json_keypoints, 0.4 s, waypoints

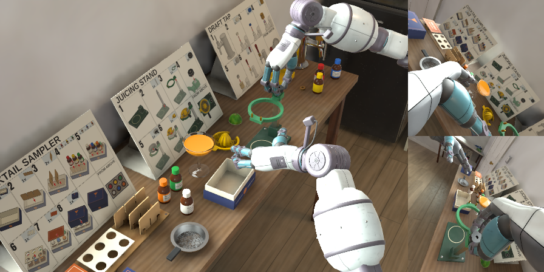R 657 -299 219, -1 0 -100, 54 84 -1, 24, tips 21 34 153, 34 78 154, 9 80 154. L 643 24 240, 41 -84 -35, -80 -52 31, 119, tips 21 13 152, 30 -130 154, 6 -130 154. Base. Camera 423 1129 1163, 26 -74 -63, -95 -33 0
{"right": {"points": [658.7, -298.6, 338.6, 645.5, -317.4, 218.8, 669.4, -280.2, 218.5], "thumb": [21.4, 34.4, 152.9], "index": [34.0, 78.0, 154.5], "middle": [9.4, 80.3, 154.0]}, "left": {"points": [592.9, 124.4, 281.8, 587.4, -12.6, 261.1, 697.9, 60.0, 218.3], "thumb": [21.4, 13.5, 151.9], "index": [29.9, -129.6, 153.6], "middle": [5.8, -130.1, 154.5]}, "base": [0.0, 0.0, 0.000]}

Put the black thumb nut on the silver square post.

{"right": {"points": [658.1, -297.1, 337.4, 644.5, -303.1, 217.5, 670.6, -292.9, 217.3], "thumb": [23.0, 54.0, 147.7], "index": [32.8, 69.8, 152.4], "middle": [8.8, 70.3, 151.0]}, "left": {"points": [592.8, 124.4, 281.9, 587.2, -12.6, 261.2, 697.8, 60.0, 218.4], "thumb": [21.3, 13.5, 151.9]}}
